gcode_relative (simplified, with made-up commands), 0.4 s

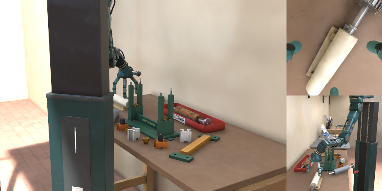R 580 53 92, 1 -1 -100, -73 68 -1, 126, tips 0 -72 152, 62 36 152, -61 35 153. Base. Camera -1357 -594 574, 94 26 -24, 27 -96 1

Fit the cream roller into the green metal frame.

G91 G1 X4.8 Y20.1 Z-4.5 A0.3 B0.1 C0.2 S126.7
